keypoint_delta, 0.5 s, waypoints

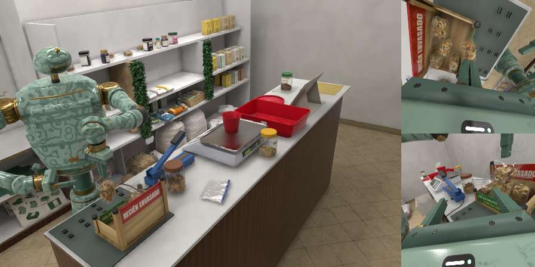R -586 734 1134, 96 4 29, 29 -1 -96, 100. L -426 681 1050, -1 100 0, -86 -1 52, 2. Base. Camera 942, -2 44 90, 100 5 0

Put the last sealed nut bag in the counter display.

R500500500500500500500500500 L516508473508501498498501499
